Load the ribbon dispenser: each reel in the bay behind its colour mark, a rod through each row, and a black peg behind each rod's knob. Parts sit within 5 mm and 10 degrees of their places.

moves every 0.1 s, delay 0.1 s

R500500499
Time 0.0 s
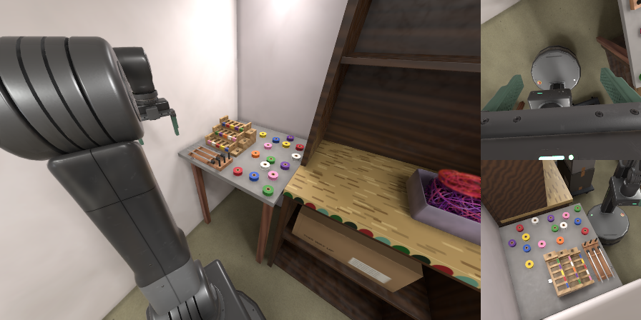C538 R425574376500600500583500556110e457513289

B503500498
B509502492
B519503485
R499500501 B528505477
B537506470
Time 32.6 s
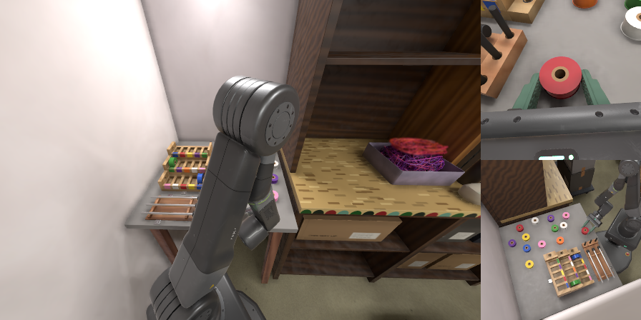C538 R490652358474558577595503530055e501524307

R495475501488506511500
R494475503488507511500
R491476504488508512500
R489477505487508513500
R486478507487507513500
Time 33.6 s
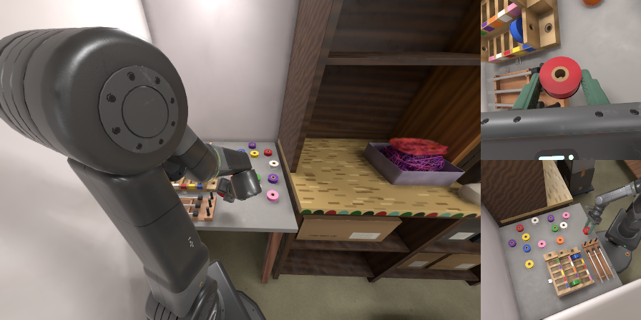C538 R479629364462574555587549495055e469512282

R477491513487509512500
R477493513487510511500
R477495514487510509500
R477496514487511507500
R477498514487512506500
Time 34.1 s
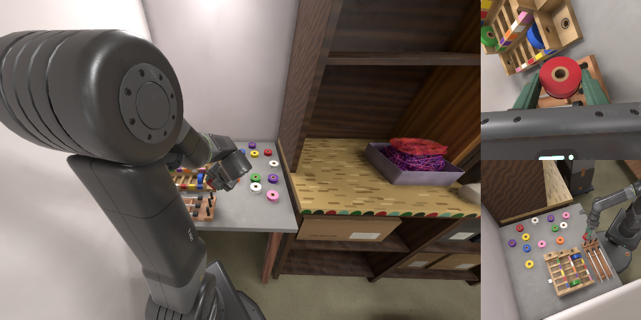C538 R467625371454578543572561467055e467513285

R477499514488512506500
R478501514487512506500
R478501514487512506500
R478502514487512506500
R477503513487512506500
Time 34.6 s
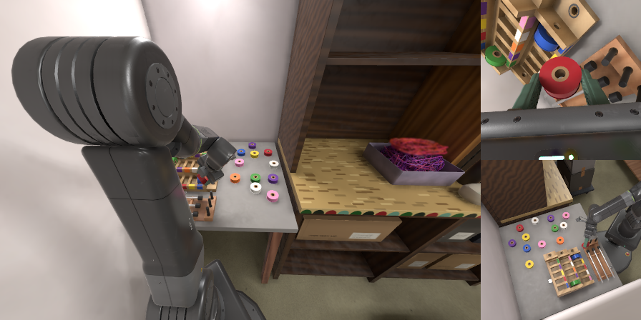C538 R454625379454582533555556438055e466513292

R477504513487512506500
R478504514487512506500
R478505513487512506500
R478506513487512506500
R478506513487512506500
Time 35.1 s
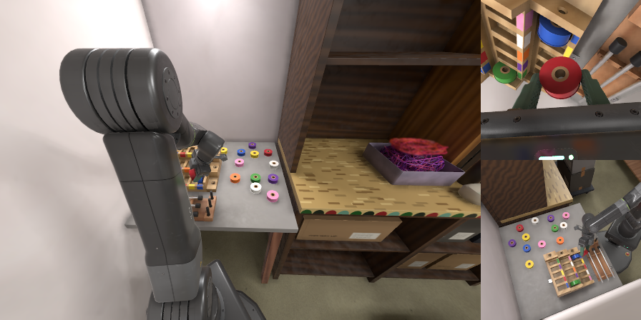C538 R441628387451584522530540413055e462517306

R478507513487512506500
R479509513487512506500
R480510512488512506500
R483510510489511506500
R487510508490509505500
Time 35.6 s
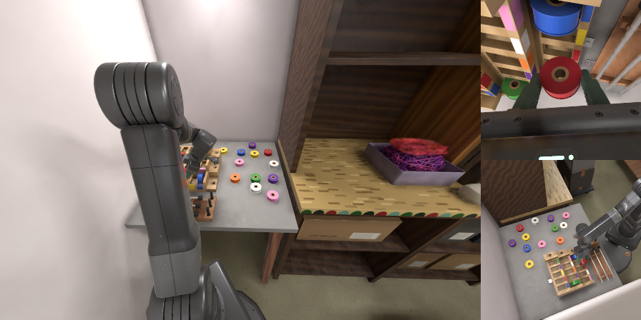C538 R430632394446583513508521402055e459521316

R492507505494506503500
R496504501498503501500
hold
R500499499500500500500
hold
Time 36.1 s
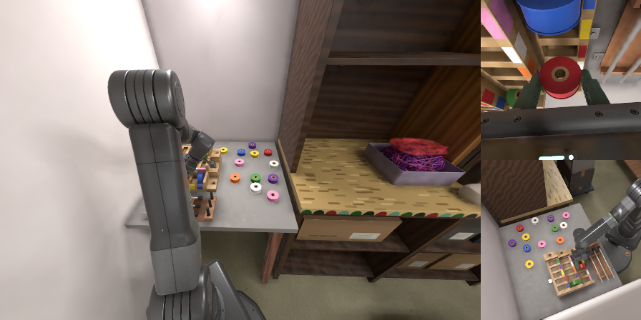C538 R426636397443582511497511401055e458524322

hold
hold
R500499498
R500499497
R501499497
hold
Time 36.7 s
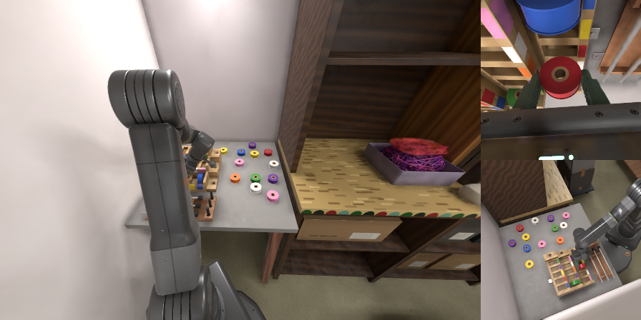C538 R426636397443582510497511401055e458524322

hold
hold
R500504499
R500510500500500501500
R500515501
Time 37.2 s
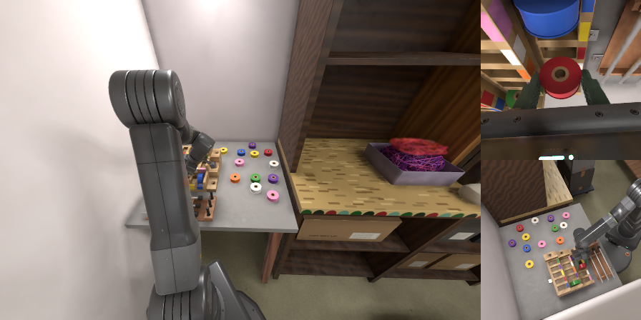C538 R427637397443582510497511401055e458524322

R500517502
R500513501
R500507500500500500510
R500503498500500500504
hold
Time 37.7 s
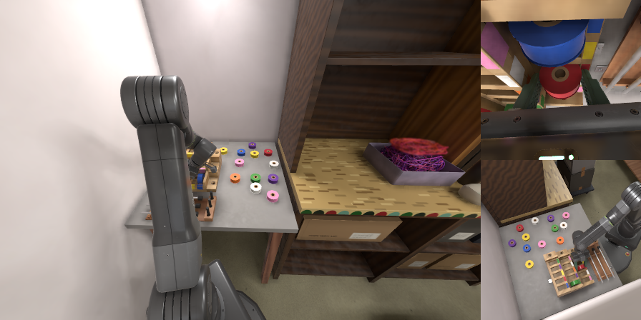C538 R426644398442581510497510401055e457527328

hold
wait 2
R500499499
hold
hold
R502493498
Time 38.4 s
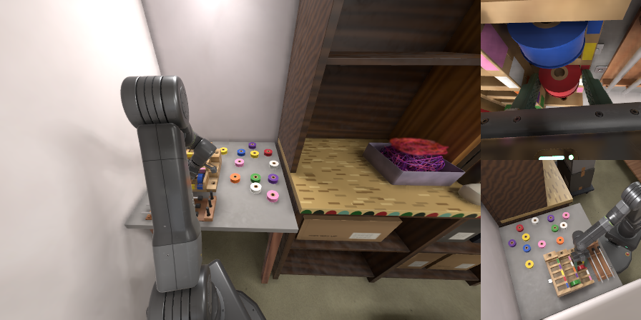C538 R426644398442581510497510401059e457527328

R505487497
R510480496503498498500
R516477495506496497500
R524482492509493495500
R530489491512490494500
